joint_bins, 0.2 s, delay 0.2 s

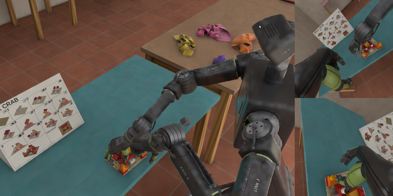R joints 70 -10 -95 54 -136 53 -123, 550 169 102, 0 0 -100, 92 40 0, 37, tips 15 21 124, 24 73 126, 7 73 125, -10 40 66, -22 39 59. L joints 53 81 -36 127 86 -71 17, 400 289 344, 0 -1 -100, -88 47 0, 25, tips 14 -19 124, 15 -75 125, 6 -43 74, -10 -40 66, -21 -39 60. Torso joints 479. Base. Camera 257 917 1164, 17 -74 -65, -97 -26 4

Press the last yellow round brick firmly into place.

141 151 132 172 130 151 144 184 128 128 128 128 128 128 128 128 128 128 128 128 128 128 128 128 128 128 128 128 128 128 66 128 128 128 128 128 128 128 128 128 128 128 128 128 128 128 128 128 128 128
